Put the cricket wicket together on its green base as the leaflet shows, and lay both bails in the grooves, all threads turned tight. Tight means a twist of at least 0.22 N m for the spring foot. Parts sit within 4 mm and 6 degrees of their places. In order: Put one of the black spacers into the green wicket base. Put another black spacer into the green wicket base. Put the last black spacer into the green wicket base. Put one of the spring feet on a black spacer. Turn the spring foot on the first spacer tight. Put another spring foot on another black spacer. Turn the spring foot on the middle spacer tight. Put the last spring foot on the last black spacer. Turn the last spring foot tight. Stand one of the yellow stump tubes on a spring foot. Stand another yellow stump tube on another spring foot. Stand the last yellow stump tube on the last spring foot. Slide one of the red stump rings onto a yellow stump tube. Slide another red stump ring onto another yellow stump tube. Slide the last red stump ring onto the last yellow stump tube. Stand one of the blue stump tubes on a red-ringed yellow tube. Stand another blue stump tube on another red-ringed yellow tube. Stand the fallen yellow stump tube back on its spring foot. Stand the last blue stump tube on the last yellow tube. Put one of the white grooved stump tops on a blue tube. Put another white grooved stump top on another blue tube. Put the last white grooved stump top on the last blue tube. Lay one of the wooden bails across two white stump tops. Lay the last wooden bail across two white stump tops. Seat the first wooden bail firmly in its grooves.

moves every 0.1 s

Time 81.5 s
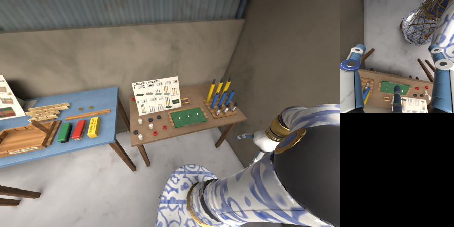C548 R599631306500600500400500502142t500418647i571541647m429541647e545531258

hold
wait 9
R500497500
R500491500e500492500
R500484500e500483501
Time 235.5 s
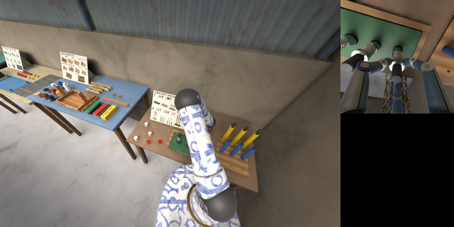C548 R561699353499600499573499432027t500478645i518512645m482512646e519571328

R499500502500557500500e484513502
R499501502499556500500
R499501502499556500500
R500500502500556500500
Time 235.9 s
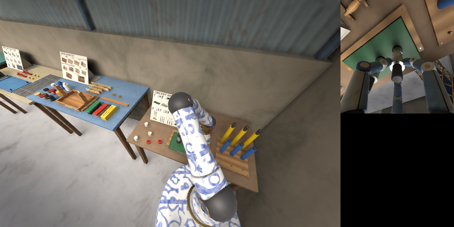C548 R561699353499600499501499400027t500478645i518512646m482512646e513576329

R500500502500557500500m525483484e487512501
R500500502499557500500
R500500502499557500500
R500500502500553500500
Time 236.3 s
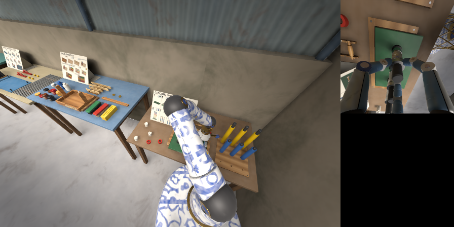C548 R561699352499600499427499431027t500478645i518512646m482512646e508580329

R500500502500533499500
R500500502500513500500
hold
hold
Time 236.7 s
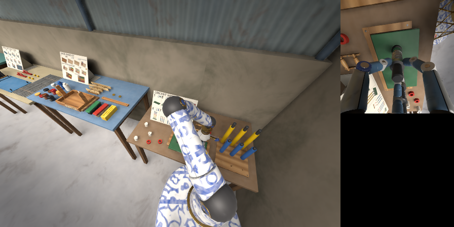C548 R561699352499600499415499447027t500478645i518511646m482512645e507581329

R501501502t500515493i479488488m519487489
R501501502500498500500t500505498i492496497m507495497
R500501502500493500500t500499500i500500501m499500500
R500501502500485500500t500498500i501500500m499500500e500501500
R500501502501469500500t500498500i501500500m499501500
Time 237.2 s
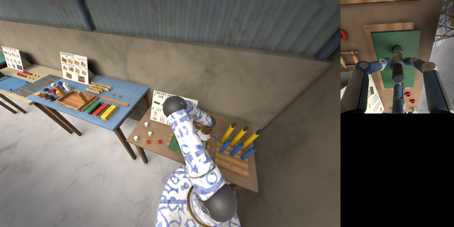C548 R561699353499600498421499439032t500477645i520514647m481512646e507581329

R500500501501454500500t500498500i501499499m498501500
R501499500501447500500t500497500i502500499m497502500e508492500
R500500500501446500500t500498500
R500500500501446500500
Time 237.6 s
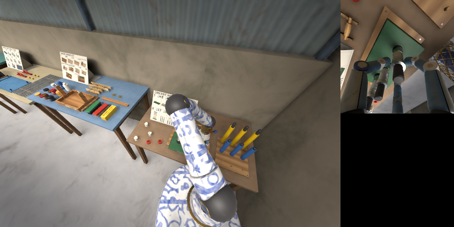C548 R561699353500600499481499402037t500474645i522514646m478514646e511578329

R500500500501445501500t500499500i502501500m498501500
R500499500501445501500t500498501i502501500m497501500e511492499
R499499500501445500500t500497501i502501500
R499500499500446500500
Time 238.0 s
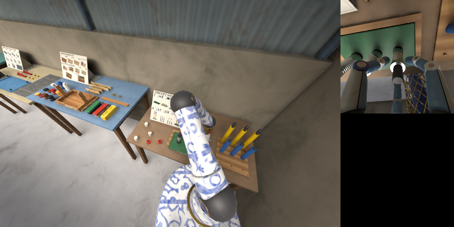C548 R561699353499600499558500419041t500472646i524515646m475515646e515573328

R500500500500446500500i501500501
R501500500501446500500
R500499500501445501500
R500499500501445501500
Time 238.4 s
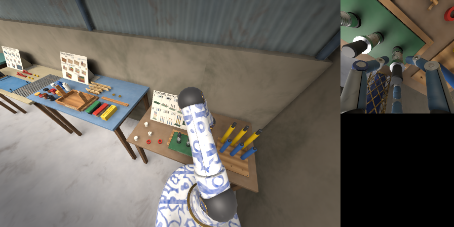C548 R560699353500600499599500485043t500471646i526515647m475515646e523569328

R500500500501446500500e515492499
R500500500500446500500m499500501
R499500500500445500500
R500500500500446501500
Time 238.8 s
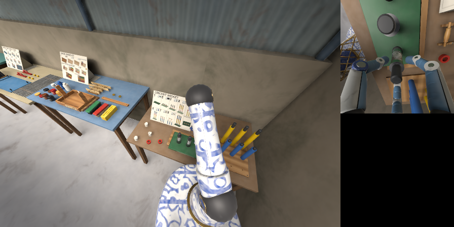C548 R560700353500600499580501560044t500471646i526515647m474515647e530566327

R500499500501445501500
R500499500501445500500
R500499500500446500500
R500500499500446500500
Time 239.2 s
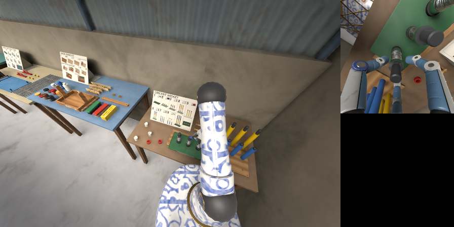C548 R560699353500600499512501599044t500471646i526515647m474515647e538563326

R500500500500446501500
R501500500500447501500
R501500500500446500500
R500500500500445500500
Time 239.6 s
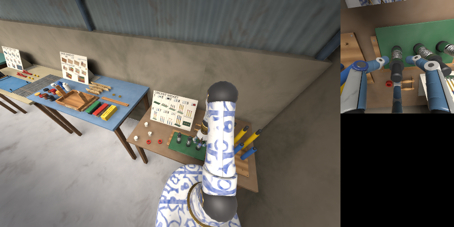C548 R560699353500600499437501578044t500471646i526515647m474515647e546562324

R500500499500445500500e513499497
R500500499500446501500
R500499500500447501500
R500499500500447501500
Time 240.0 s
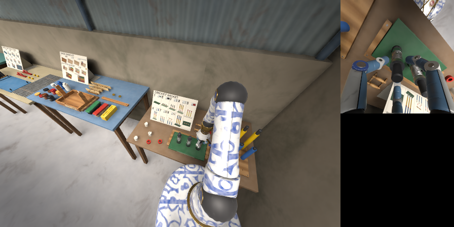C548 R560699353499600499400500509044t500471646i526515647m474515647e553561323

R500500500500446500500
R500500500501446500500
R500500500501446501500e513500497
R501500499500446501500
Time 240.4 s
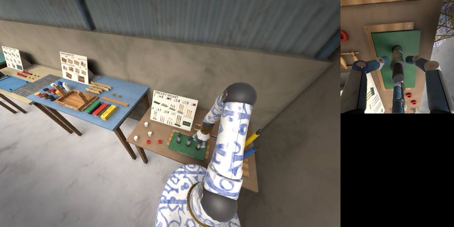C548 R560699353500600499425499434044t500471646i526515647m474515647e559561322

R500500500500446500500
R500500500500446500500
R500500500500449501500e529505493
R500500500500468501500
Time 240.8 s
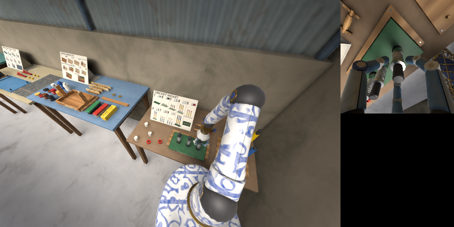C548 R559699353500600499493499400044t500471646i526515647m474515647e567562320

hold
R500500500500499500500
hold
Rt500502501i497498500m503498500
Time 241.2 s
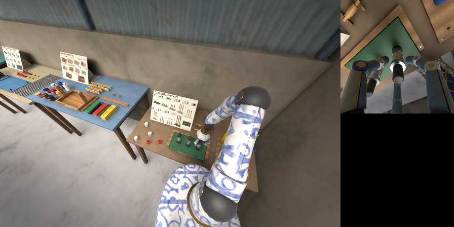C548 R560699353499600499503499400044t500471646i526515647m474515647e570563319

R500500500500501500500t500507501i492495500m508495500
Rt500507500i495497499m506497499
R500500500500502500500t500507497i491494496m510495496
Rt500513494i482489491m518490491
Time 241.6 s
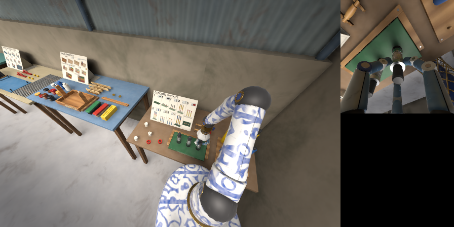C548 R560699353499600499502499400031t500477646i520512646m479512647e569563319

R499499500500502500500t500520490i473485484m527485484
R500499500500505500500t500520490i472485483m527484483
R500499500500523500500t500517492i475487486m524486486
R500498500500543499500t500512495i480491490m519488490
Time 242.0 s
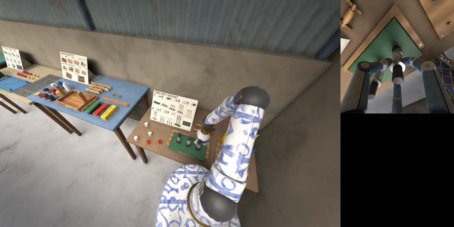C548 R560700353499600499487499401028t500479645i519510646m481511646e568563320

R499498500500554499500t500514494i479490489m520488489
R499498500500555499500t500516493i476489487m523486487
R499499500500555499500t500518491i473487484m525485485
R499499501500555499500t500519490i472487483m526484484
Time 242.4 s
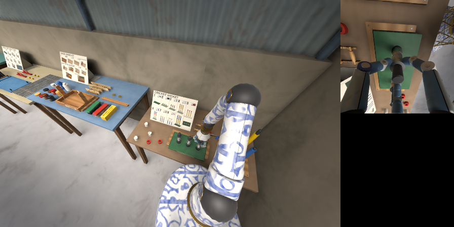C549 R560700353500600499420499440028t500479646i520510646m481511646e561562321

R499498501500555500500
R499498501500555500500
R499498501500555499500
R499498501500555499500
